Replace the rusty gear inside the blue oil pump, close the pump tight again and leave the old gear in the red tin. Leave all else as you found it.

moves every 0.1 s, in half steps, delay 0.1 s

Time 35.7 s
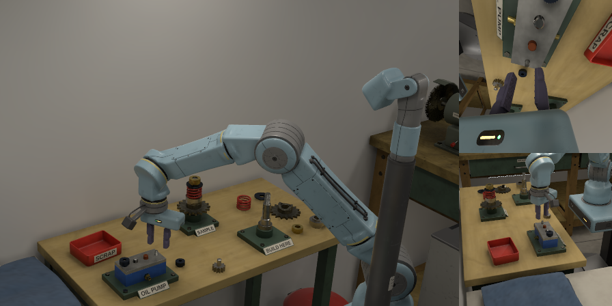C523 R461731646500600500411500546032e533648620

R468496479498610499500
R470496476500610500500
R473496473500608500500
R474498471497608500500
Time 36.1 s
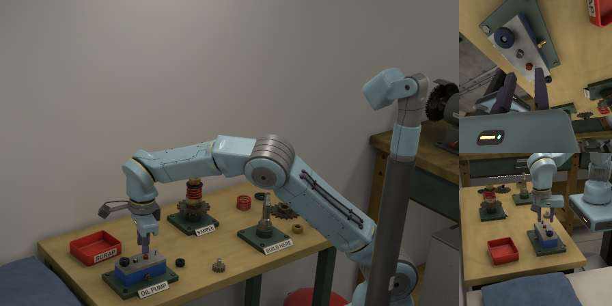C523 R454730641500600500474500597032e527654611

R476498472497600500500
R479500475500584500500
R482506477500566500500
R491508486500542500500
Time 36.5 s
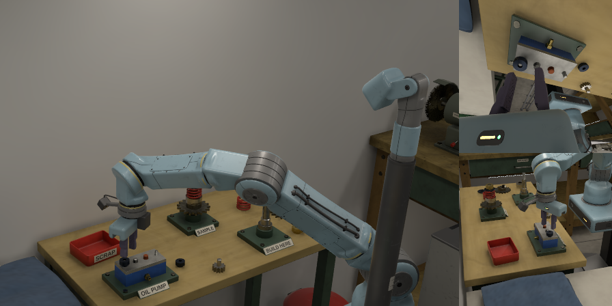C523 R449730635500600500542500591032e523661603

R498506496500518500500
R498502499
hold
R500500500500500500500
hold
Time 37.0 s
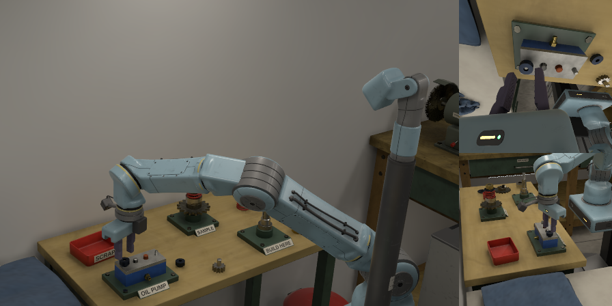C523 R448731633500600500554500584032e521663601

R500500500
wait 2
R500510497
R501520496
R499522494
R498514496500500500468
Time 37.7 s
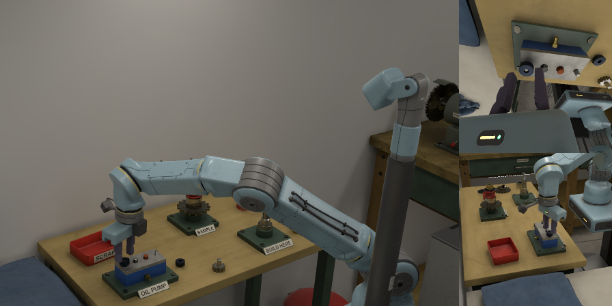C523 R448733633500600500554500584032e521664600

R497508498
hold
R498500499
hold
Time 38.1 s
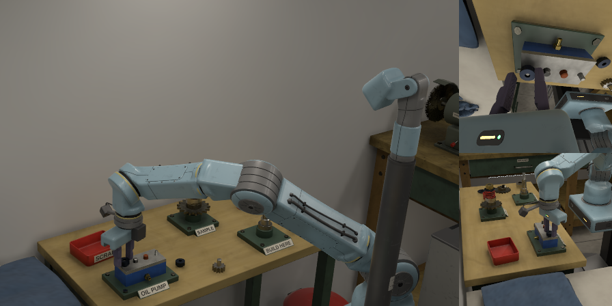C523 R447735632500600500554500584032e520665600

hold
hold
hold
hold
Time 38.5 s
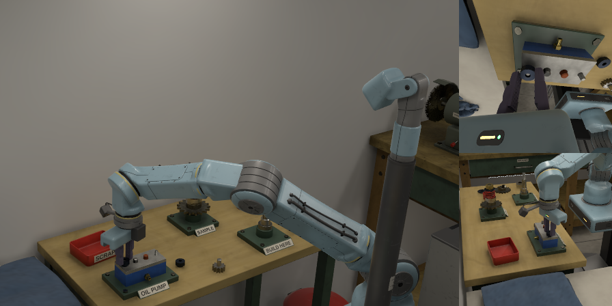C523 R447735632500600500554500584024e520665600

R496500502500450500500
R490500503502400501500
R489498502502384501500
R488498499502386501500
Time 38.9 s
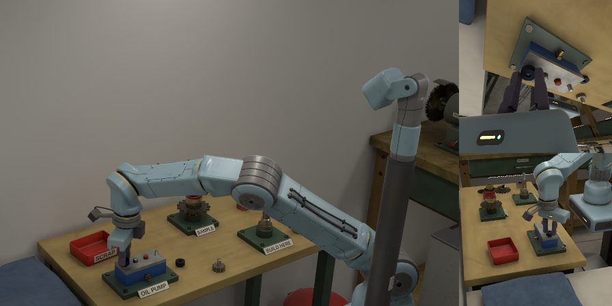C523 R446735633500600500509500600023e521664603

R491498496502386501500
R492498494502388501500
R493498493502386501500
R494498491502386501500
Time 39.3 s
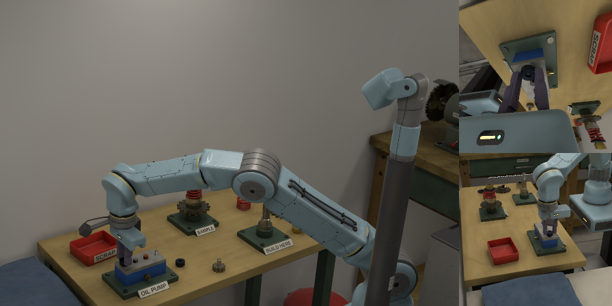C523 R444735632500600500432500573023e521663610

R495498489502384501500
R498498489502386501500
R501498488502386501500
R503498490502388501500
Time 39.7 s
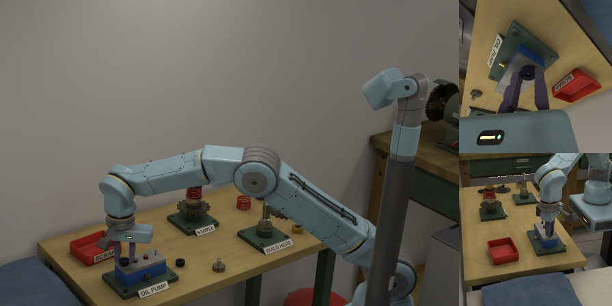C523 R443735630500600500400500495023e521662616

R505498489502388501500
R507498490502388501500
R509498491502384501500
R509498494502388501500
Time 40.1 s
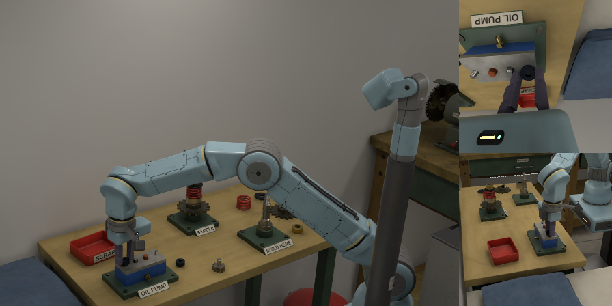C523 R444735627500600500438500422023e523660621

R511498495502386501500
R511498498502388501500
R510498500502388501500
R510496503502390501500
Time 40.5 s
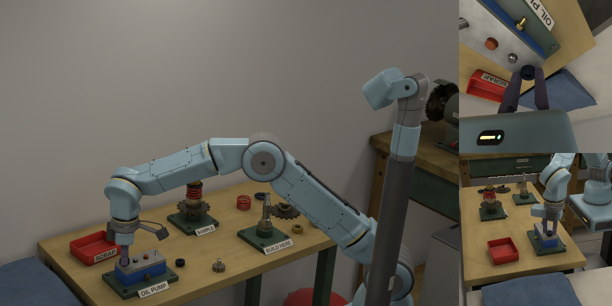C523 R446735627500600500518500402023e525658627

R509496504502390501500
R506496505502392501500
R505496506502392501500
R504496508502392501500
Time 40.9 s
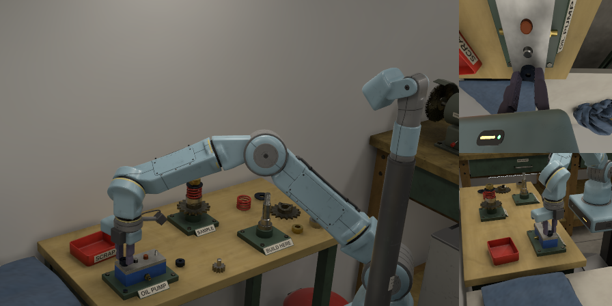C523 R448735628501600500584499446023e526658633

R501496508500394503500
R500496507500398503500
R497496508500396503500
R495496506500394503500
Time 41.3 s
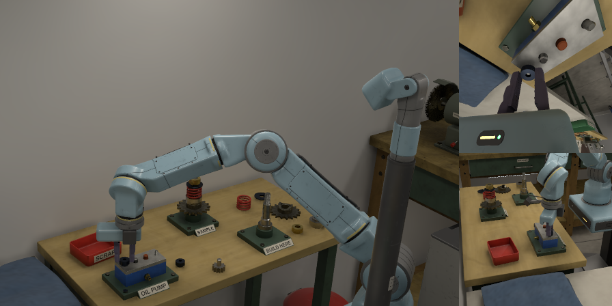C523 R449735631501600500598499522023e526659638

R494496505499398502500
R494496505499404502514e498518533
R496496502499434502500e499518532
R499496502499476502500
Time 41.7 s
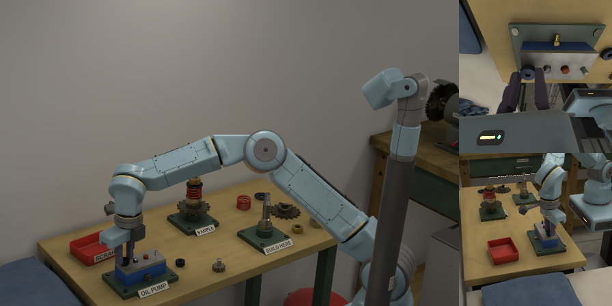C523 R448735632500600500558500581029e526663644

R506500499500530500500e504488491
R511502498498574499500
R514502495497594500500
R509502491497600500500
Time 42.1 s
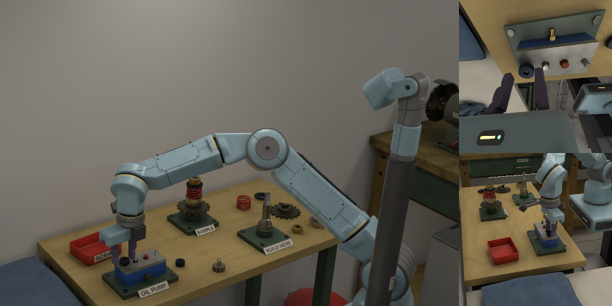C523 R449734632500600500580500560037e527661644

R505498486498600499500
R502500484498602499500
R499502484500602500500
R496500485500604500500
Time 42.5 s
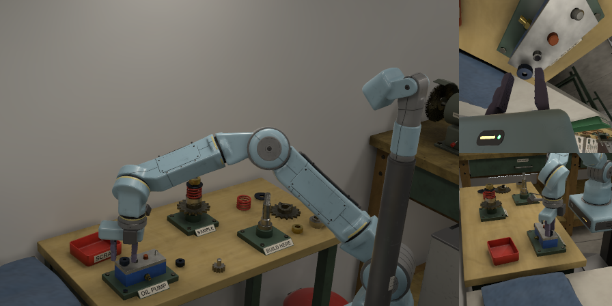C523 R450735629500600500599500489037e528658639

R493500485498608499500
R491500489498610499500
R487500491498608499500
R486500492498610499500
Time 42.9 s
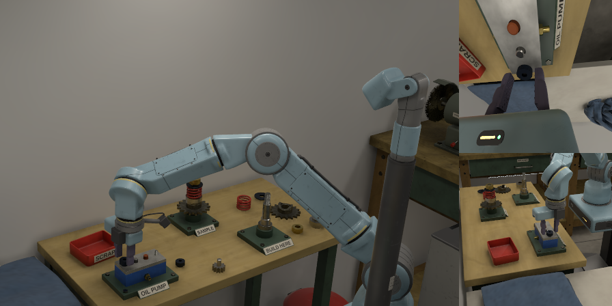C523 R449735626500600500561500421037e527657632

R484502495498612499500
R484500498498614499500
R484500501498612499500
R484500505500614500500
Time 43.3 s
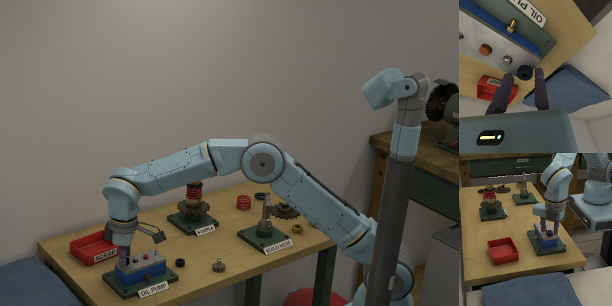C523 R445734626500600500481500402037e524659626

R486500509500612497500
R489500512498612499500
R491502513498614499500
R494500515498614499500
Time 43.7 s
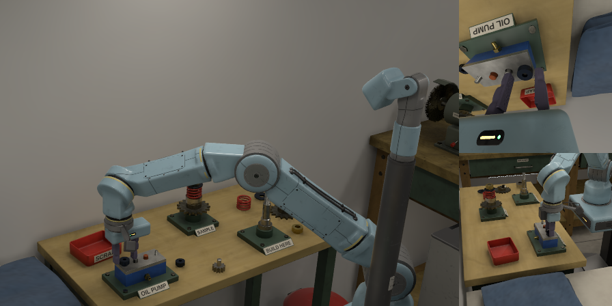C523 R442735628500600500414500450037e521661620

R497500518498612499500
R500500517500614500500
R504502515500614500500
R508502513498612499500
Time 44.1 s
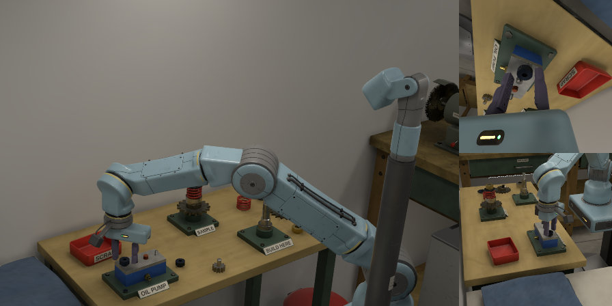C523 R442734631500600500405500532037e520663616

R511500515498612499500
R513500512498614499500
R515500506498614499500
R516500505500614500500
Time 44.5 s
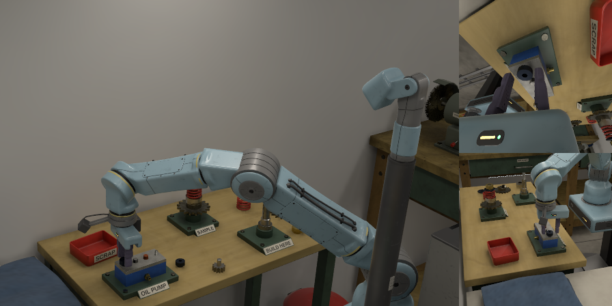C523 R444735634500600500462500592037e520663611

R516500499500614500500
R513500492498612499500
R510502490498590499463
R503500492500548500500
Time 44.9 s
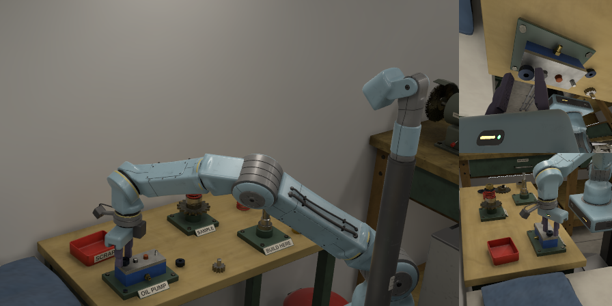C523 R447734633500600500543500590037e521663604

R500500497
hold
R500502500500500500500
hold
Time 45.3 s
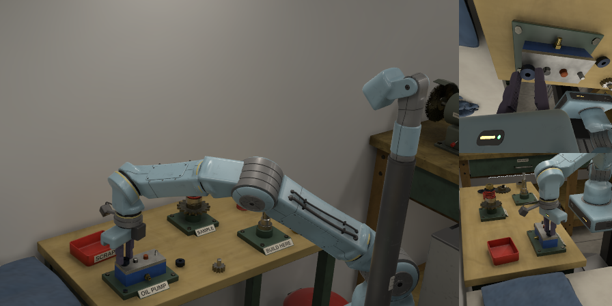C523 R447734632500600500553500585024e521664601

hold
hold
hold
R496502502502450501500
R490500503502400501500
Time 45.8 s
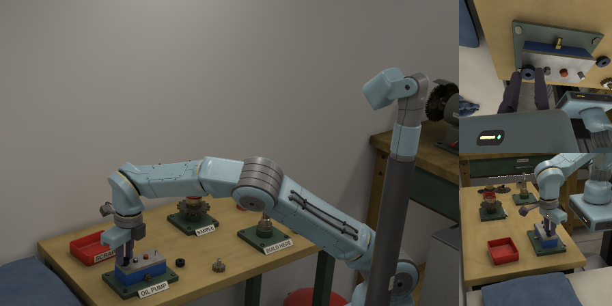C523 R447734632500600500554500584023e521664601

R489500502500382500500
R488500499500384500500
R488500496502384501500
R489500495502388501500
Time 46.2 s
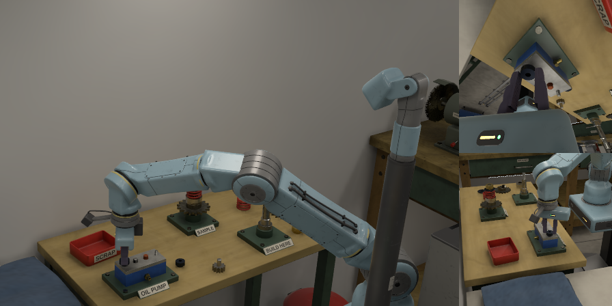C523 R445734633500600500477500597023e521662608

R491500491502388501500
R493500490502386501500
R495500489502386501500
R498500489500388503500
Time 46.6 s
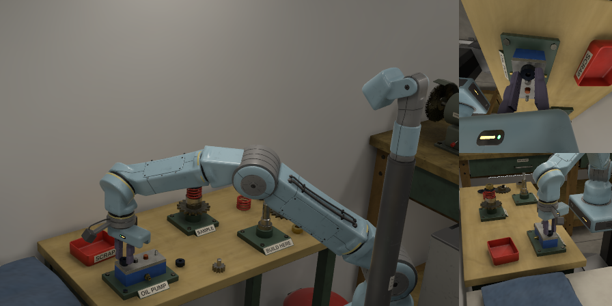C523 R443734631501600500411501547023e521662615

R501498488500386503500
R502498487502384501500
R505498489502386501500
R507498490502386501500
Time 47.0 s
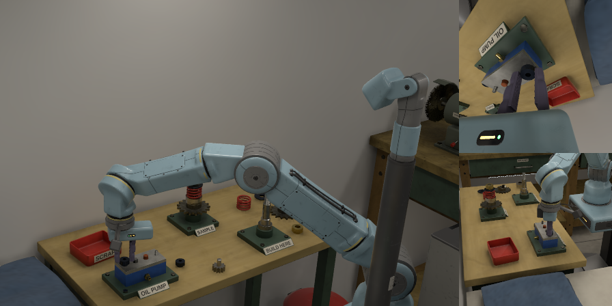C523 R443735629500600500407500464023e522661619

R509498491502386501500
R510498493500388500500
R511498495500388500500
R511498498502386501500
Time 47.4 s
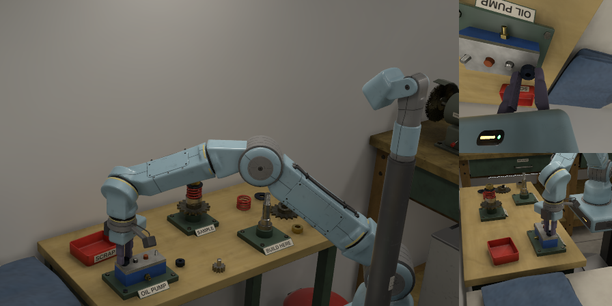C523 R445735627500600500465500406023e523659624

R512498501502386501500
R510498503502388501500
R509498504502390501500
R508498506502392501500
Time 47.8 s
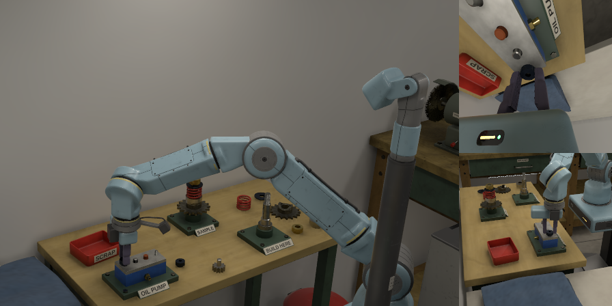C523 R447735627500600500547500412023e525658630

R505498506502392501500
R504498508500394503500
R501498508500394503500
R500498507500396503500
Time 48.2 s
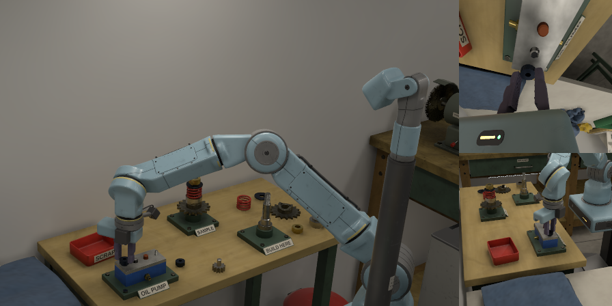C523 R449735629501600500597499474023e526659637

R497498508500396503500
R495498506500398503500
R494498505500400503500
R494498505500404500513e496520529
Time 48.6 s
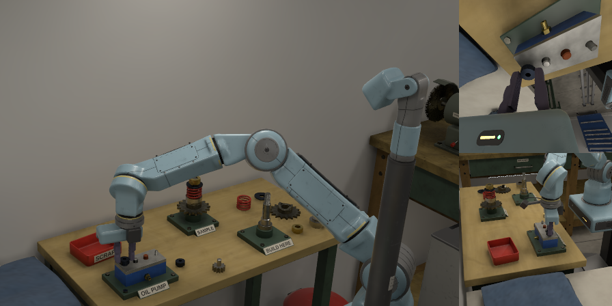C523 R448735631500600500587500549023e526661642

R495496504500434500500e497518528
R497498500
R506500499499528502500e505488489
R514502498497574500500
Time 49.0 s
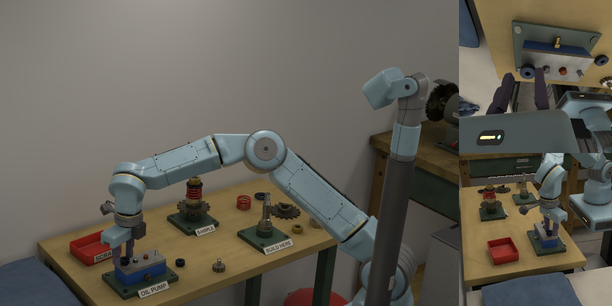C523 R448734632500600501554499584037e526663646

R514500495497596500500
R509502491498598499500
R503500485498600499500
R502500484500600500500
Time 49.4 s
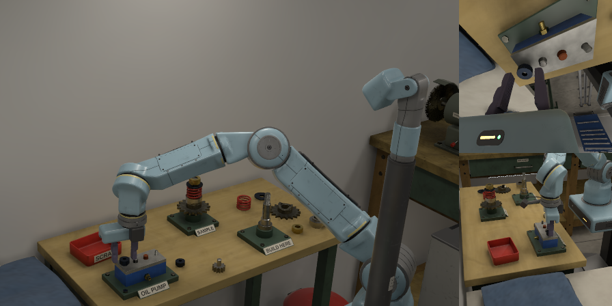C523 R450734631500600500594500535037e528659642

R498500486500604500500
R496500485498606499500
R493500485498606499500
R491500489498608499500
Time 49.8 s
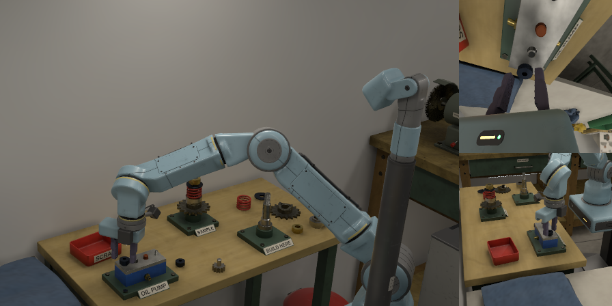C523 R450734628500600500592500460037e527657635

R487500491500608500500
R486500492500610500500
R485502494498610499500
R484502498498612499500
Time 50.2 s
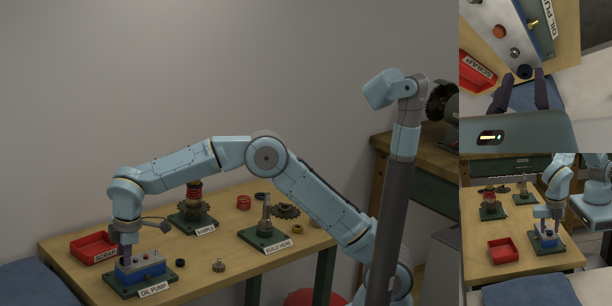C523 R447734626500600500534500406037e526658628

R483502503498612499500
R484498505498614499500
R486500509498614499500
R489502512500612500500
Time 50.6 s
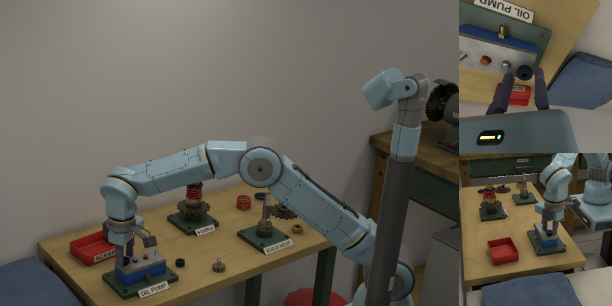C523 R444734626500600500451500413037e523660623

R492500514500612500500
R494500515498612499500
R497500518498614499500
R500502517498614499500
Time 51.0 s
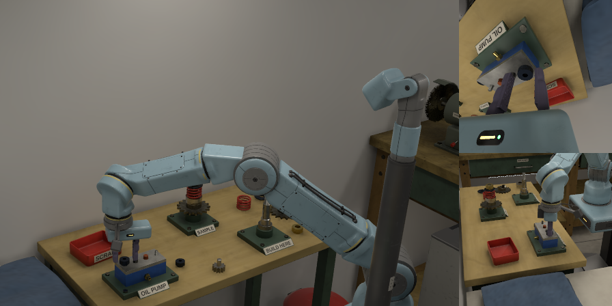C523 R442734629500600500402500479037e521663618

R504500515498614499500
R507500515498614499500
R511500513500614500500
R515500511500614500500
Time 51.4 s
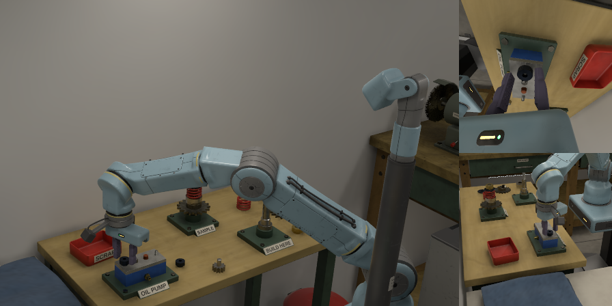C523 R442734632501600500420501560037e520664614

R514500508500612500500
R515502506498614499500
R516502499497612500500
R515500493500614500500
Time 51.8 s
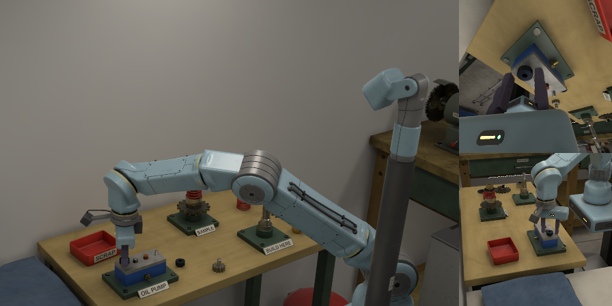C523 R445734634500600500493500600037e521663608

R510500490500590500463
R503500492500548500500
R500500497
hold
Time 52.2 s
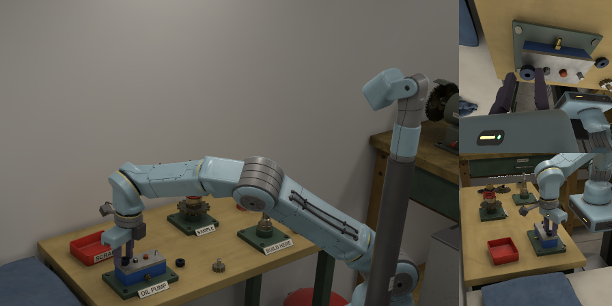C523 R448734632500600500554500584028e521664601

hold
hold
hold
R496502502500452500500
